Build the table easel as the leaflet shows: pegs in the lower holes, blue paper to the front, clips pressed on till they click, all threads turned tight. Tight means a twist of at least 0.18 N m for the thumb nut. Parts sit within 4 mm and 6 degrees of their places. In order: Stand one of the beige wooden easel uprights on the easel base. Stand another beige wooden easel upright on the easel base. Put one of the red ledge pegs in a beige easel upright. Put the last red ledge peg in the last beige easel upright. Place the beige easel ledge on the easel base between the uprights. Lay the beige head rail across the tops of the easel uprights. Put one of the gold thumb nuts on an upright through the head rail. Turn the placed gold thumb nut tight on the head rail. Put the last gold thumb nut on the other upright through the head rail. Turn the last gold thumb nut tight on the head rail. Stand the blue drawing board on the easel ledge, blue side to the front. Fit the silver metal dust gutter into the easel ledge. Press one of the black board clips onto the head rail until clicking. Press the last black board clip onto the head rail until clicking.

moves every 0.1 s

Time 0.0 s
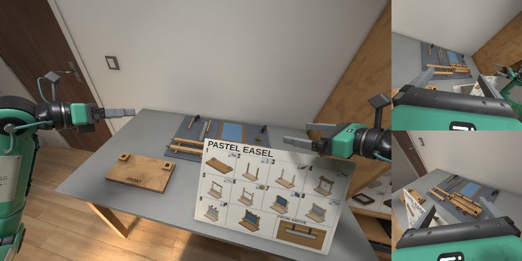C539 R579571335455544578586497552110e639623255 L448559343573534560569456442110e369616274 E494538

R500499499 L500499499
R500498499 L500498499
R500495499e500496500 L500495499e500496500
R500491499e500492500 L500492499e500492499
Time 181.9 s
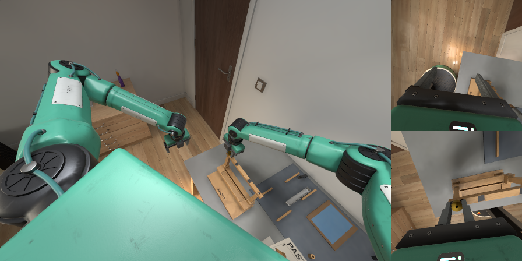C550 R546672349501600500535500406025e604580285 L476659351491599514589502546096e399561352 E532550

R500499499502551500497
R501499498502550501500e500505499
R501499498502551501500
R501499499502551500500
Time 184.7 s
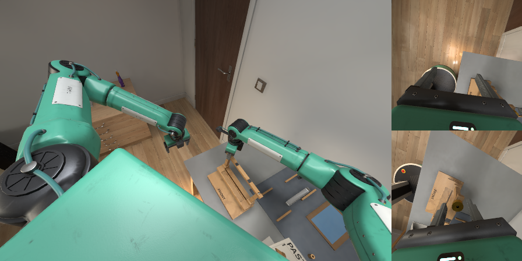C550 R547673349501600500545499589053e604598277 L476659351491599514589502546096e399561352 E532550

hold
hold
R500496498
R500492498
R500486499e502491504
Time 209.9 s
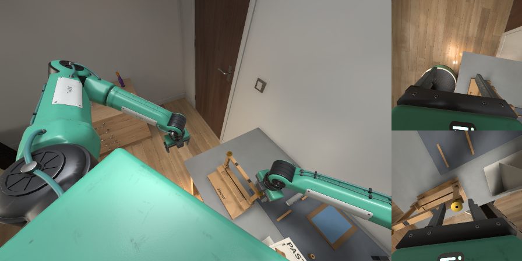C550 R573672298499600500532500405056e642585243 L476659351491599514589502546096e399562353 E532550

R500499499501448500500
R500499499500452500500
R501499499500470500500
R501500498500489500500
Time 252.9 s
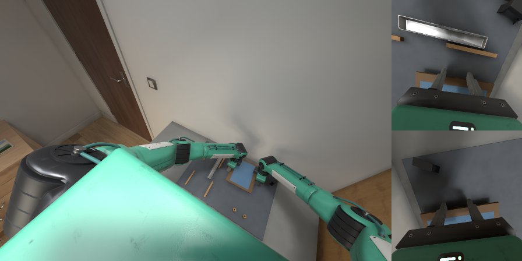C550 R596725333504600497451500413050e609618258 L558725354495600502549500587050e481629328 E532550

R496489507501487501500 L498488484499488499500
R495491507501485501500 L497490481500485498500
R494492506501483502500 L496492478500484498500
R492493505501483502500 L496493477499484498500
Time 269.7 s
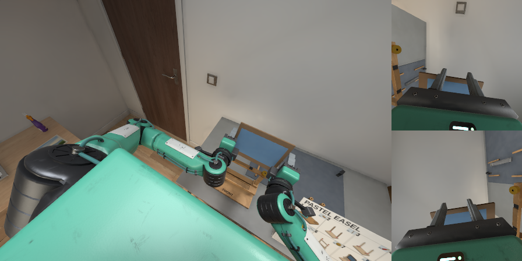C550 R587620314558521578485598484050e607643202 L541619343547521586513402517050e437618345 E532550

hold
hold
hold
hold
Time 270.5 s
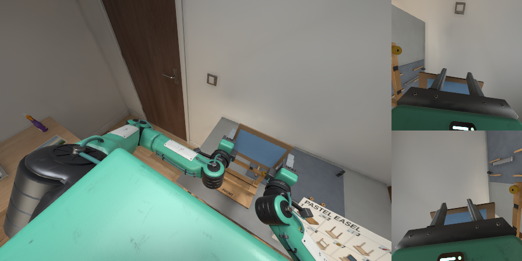C550 R585621313558518579488598487050e606643201 L540621342547518586511402514050e436618345 E532550

R482513497508497493500 L493515489508503493500
R481521496509497492500 L492523488509503492500
R482528497509497493500 L493530489508503493500e489509489
R484535498506497495500 L496535491506503495500e493509490
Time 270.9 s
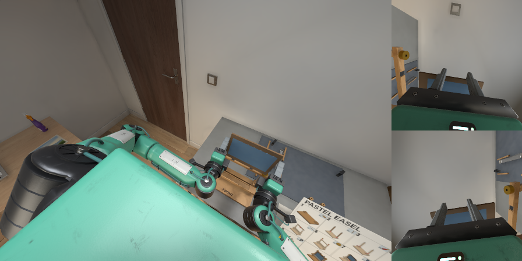C550 R581632311560502580498600500050e603645194 L535632340548502588501400502050e430622341 E532550

R487539500504497496500 L500539493504503497500e497509491
R490542501 L502541494502503498500e500510491
R491542502 L503541495501503499500e502510491
R492542502 L503541496e504510491
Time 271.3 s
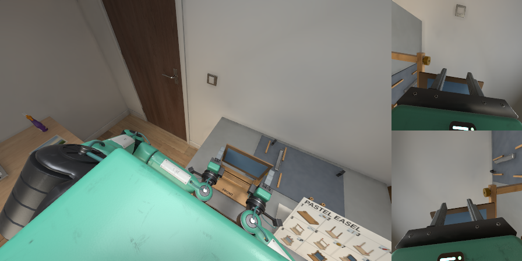C550 R579650311559498580500600502050e600646191 L533650340548499588499400500050e429626336 E532550

R493542503 L504541496e506510491
R494542504 L505541497e508511490
R495542504500497500500 L506540498e510511490
R496541505 L507539499e512511491
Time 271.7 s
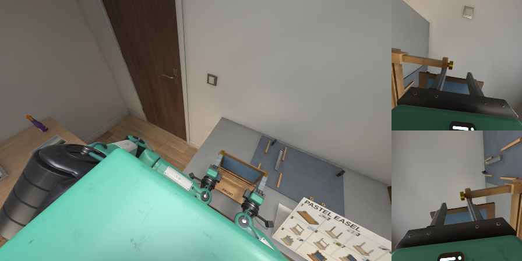C550 R580668312559498581500600503050e597648192 L534669341548499588499400499050e431631332 E532550

R497537506 L508536500e513510492
R499530508 L509529502500502500500
R500522510 L509521503
R499513509 L509512502
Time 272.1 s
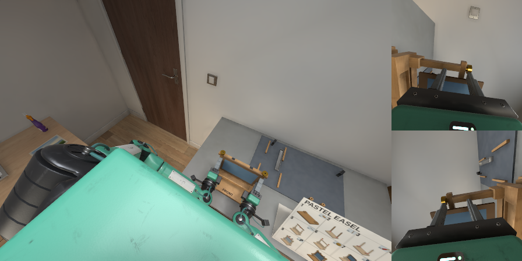C550 R581681315558498581500600503050e594649196 L536681344548499588499400499050e435634328 E532550

R497506506 L508505501
R496501504
L505498497
hold
hold
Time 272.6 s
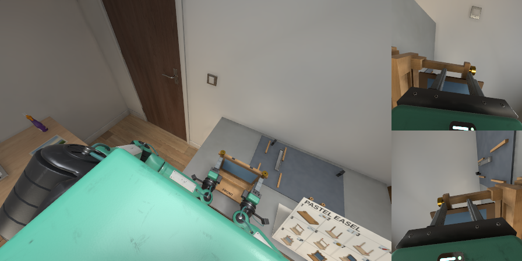C550 R582682316558498581500600502050e594649198 L536682345548499588499400499050e436635328 E532550

R495500502 L505499497
R496502504 L506502499
R497506506499498499500 L507506501499502499500
R498508507498499500500 L508509502
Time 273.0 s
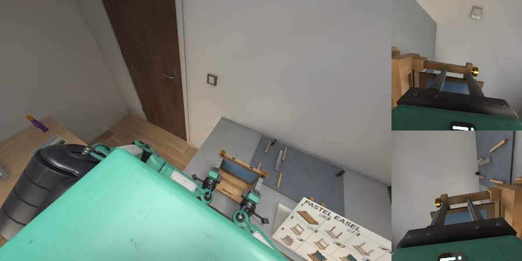C550 R583684318558498581500600502050e594649199 L537684346548500587499400500050e437635328 E532550

R497507506 L508507501
R496505505 L506504500500503500500
L505501498
hold
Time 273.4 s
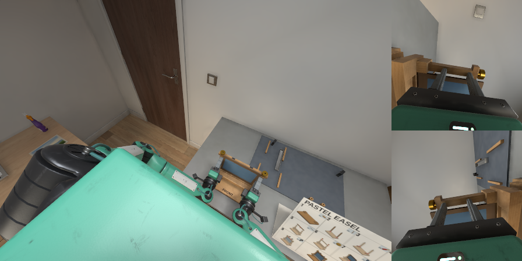C550 R583687319559500581500600501050e593650200 L538687348549500587499400501050e438636327 E532550

hold
R495500501 L504500495
R495503501 L504502495
R494504501 L504503496
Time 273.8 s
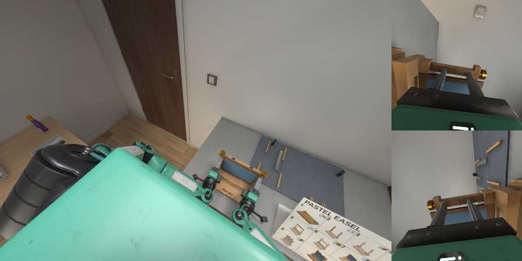C550 R583688319559500581500600501050e592650201 L538688348549500587499400501050e439636327 E532550

R494503501 L504502496
hold
hold
L505498496
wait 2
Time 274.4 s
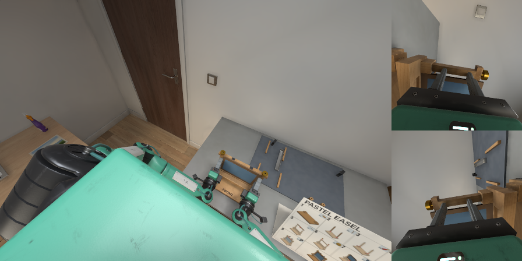C550 R583689319559500581500600501050e592650201 L538689348549500587499400501050e439636327 E532550

R494500501 L504500495
R495503502 L504502495
R495505502 L504504496
R494506501 L504505496
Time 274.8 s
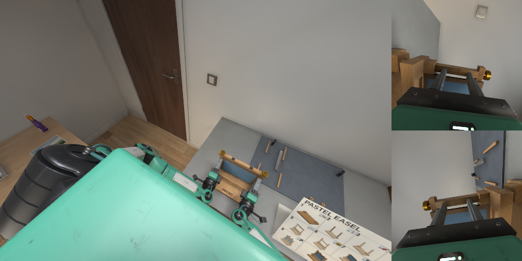C550 R583691319559500581500600501050e591650202 L538691348549500587499400501050e440637326 E532550

R494504501500498499500 L504504496e507501500
R494502501 L504502495
hold
hold
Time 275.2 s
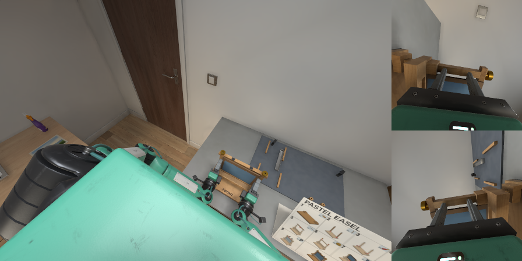C550 R583692319559499581500600501050e591651202 L538693348549500587499400500050e441637326 E532550

hold
R496500501e504499503 L503499497
R497500500 L502499497
R500500497 L498499498
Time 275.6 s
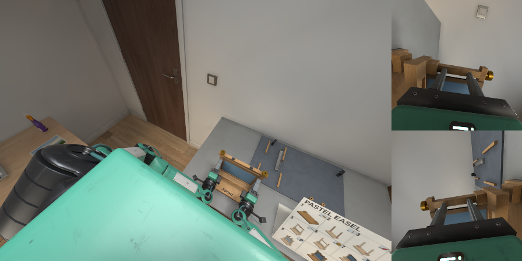C550 R583692319558499581500600501051e592650203 L538693348550500587499400500050e441637326 E532550

R501499493 L494499498
R500498486 L488499495
R497498481 L484499490500500500500
R494495477499500500500 L482499486500499501500
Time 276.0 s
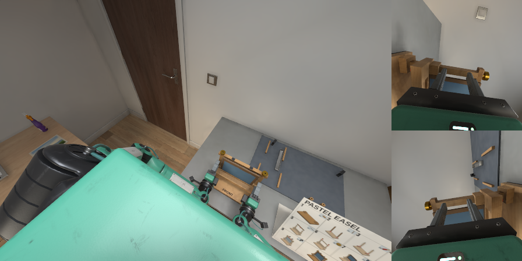C550 R583692313557500582500600500050e593650198 L533693345550500586499400501050e437637326 E532550

R492490476498501499500 L481499487499497502500
R497480477497503498500 L482498496498495505500
R504469481495504498500 L484498507498492508500e493495504
R512460483492505498500 L485497519497490510500
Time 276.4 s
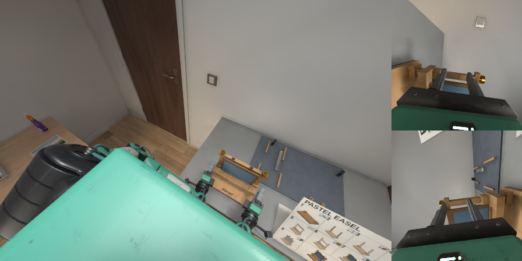C550 R583682304561504579502600493050e596648189 L526692345542507590508400504050e432636326 E532550

R518454485491506497500e517489483 L486498526496488512500
R520452486490507496500e518489488 L486499529494487513500
R522451487489507496500 L485499529493487512500
R524452488488506497500 L484500529492488512500
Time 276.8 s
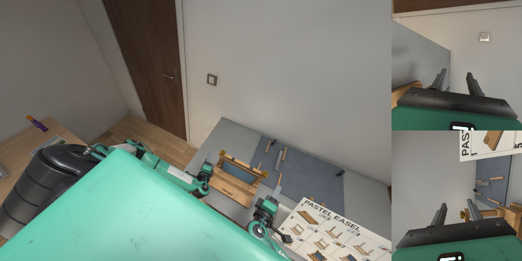C550 R591664299568512573505598479050e603643182 L520692356525520595523404514050e430633328 E532550

R526453488487506497500 L484501529491488512500
R527454488487505496500e520487500 L485502528490489511500
R528454488487504496500e523486503 L485503527489489510500
R529455489487504497500e524485505 L485503526488489509500e503491511
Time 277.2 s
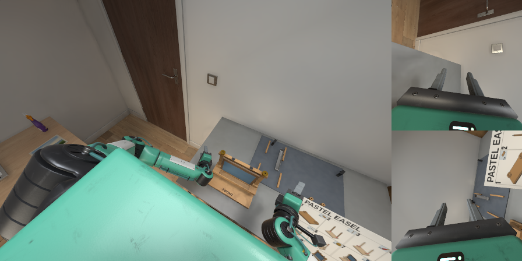C550 R603644294573522564508591459050e612637181 L514694369504536593535412533050e430630332 E532550

R531456488486504497500 L485503524487490508500
R532457488485502497500 L486504522485491507500
R532457488485501497500 L486505519484491507500
R533458487484500497500 L487505517484492505500
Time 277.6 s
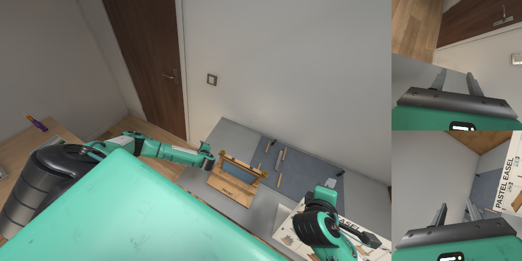C550 R618623289576534555511578438050e623629183 L507696380485557580538428558050e430627336 E532550

R534461485484499497500 L489505515484493504500
R534464484484497497500 L490506513483493502500
R533468484484495496500 L491505510482493501500
R532474483484493495500 L493505509482494499500
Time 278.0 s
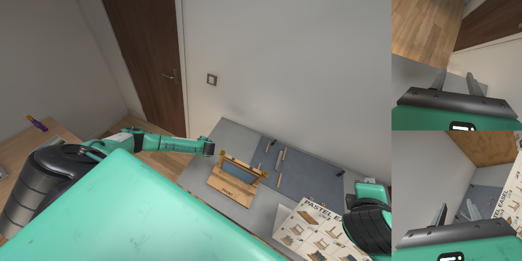C550 R633609282575542550519559422050e636612180 L503699386475575561533447578050e430624338 E532550

R529480483485491495500 L495505507482496497500
R526487484486490494500 L497504505483496495500
R522493485487489492500 L499503504483496494500
R518499486488489492500 L501503504483497492500
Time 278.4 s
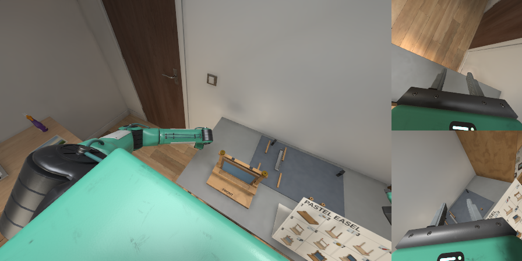C550 R644604276572545552537539416050e643590166 L502701388479590538525468591050e430622341 E532550

R515504487489488491500 L503502504484498491500
R512510488490488490500 L505501503485498489500e499494505
R508515489491487489500 L507500503486498488500
R505520491492487489500 L509498504487498487500
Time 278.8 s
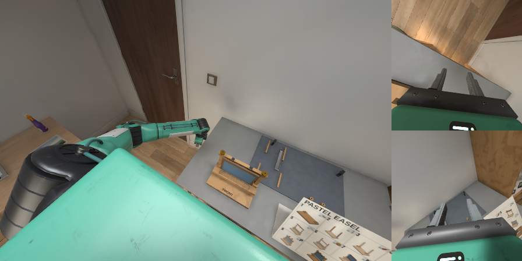C550 R649610272568543559557519420050e643570154 L505702390493598516519485597050e429619342 E532550

R503524491492488489500 L510497504488499486500
R501527493493489489500 L511497505489499484500
R499527494495491491500 L512496506490498484500
R498521496497493494500 L511496507492498485500
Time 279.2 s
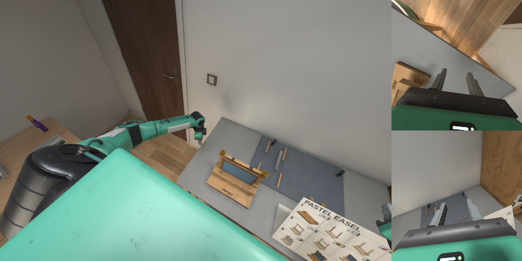C550 R649621269565539566570503429050e642565152 L511700393515599500514497599050e428620342 E532550

R498514497498496496500 L510495506494499487500
R498507498499498498500 L507497504496500490500
L504497503498499494500
hold
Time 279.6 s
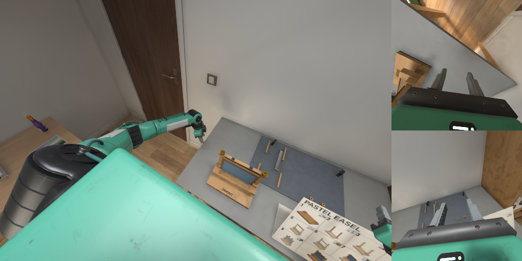C550 R649624269564538567572500431050e642566151 L514699395528596495513501599050e428620341 E532550

L499499500500500499500
hold
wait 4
R498498500
hold
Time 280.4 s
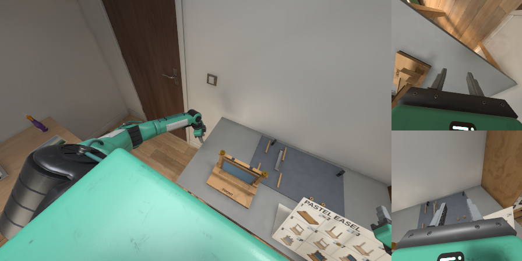C550 R649624269564538567572500431050e642566151 L513699395528596495513501599050e428620341 E532550

hold
hold
B503499497
B510497487
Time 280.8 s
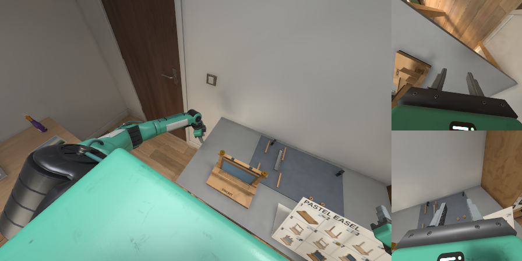C550 R649624269564538567572500431050e643567152 L514699395528596495513501599050e428621341 E532550

B520493472
B531489457
B540485446
B547482437
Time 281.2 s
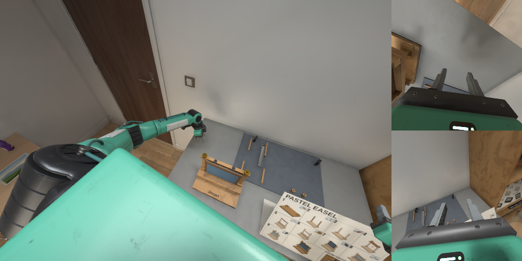C550 R650624270564538567572500431050e643567153 L514699395528596495513501599050e425621338 E532550

B551480431
B552479427
B552479427
B549480431
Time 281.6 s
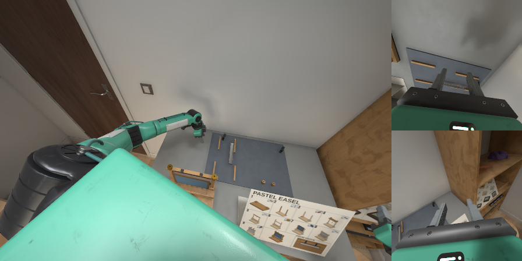C550 R649624269564538567572500431050e642566153 L513699395528596495513501599050e423620337 E532550

B545482438
B538485447
B530489459
B519493473
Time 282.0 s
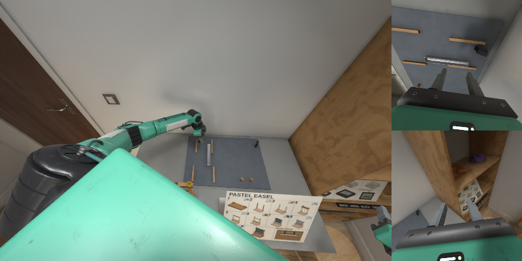C550 R648624268564538567572500431050e640566151 L512699394528596495513501599050e424620339 E532550

B508497488
hold
hold
hold
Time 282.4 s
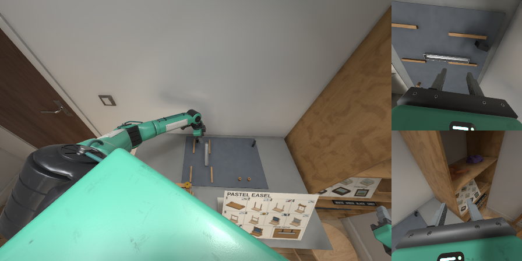C550 R649623269564538567572500431050e643566152 L513699395528596496513501599050e428620342 E532550

hold
hold
hold
hold
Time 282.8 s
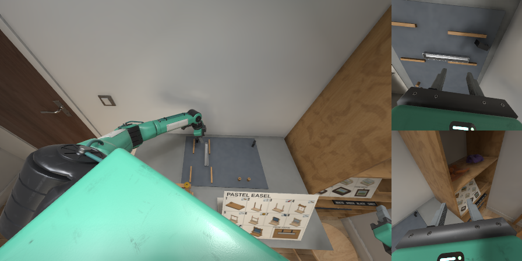C550 R649624269564538567572500431050e642567151 L513699395528596495513501599050e428620341 E532550

hold
hold
hold
R500504500e500507501 L500504500e503505501
